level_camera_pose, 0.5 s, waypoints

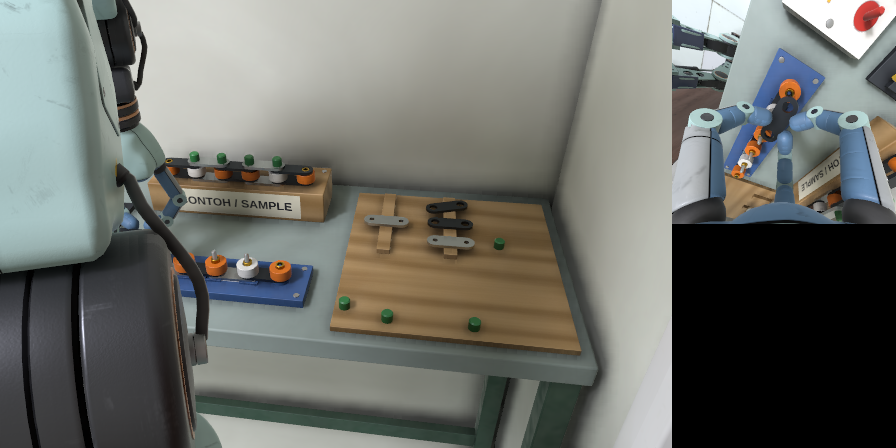R -258 417 585, 0 100 -6, 16 6 99, 19, tips 0 -23 133, 12 9 131, -12 9 131. Base. Camera 1326, -1 57 82, 100 1 0
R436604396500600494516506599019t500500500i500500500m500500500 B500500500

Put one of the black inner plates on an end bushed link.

R434606396498600493516507598004t500504498i498498499m501498499
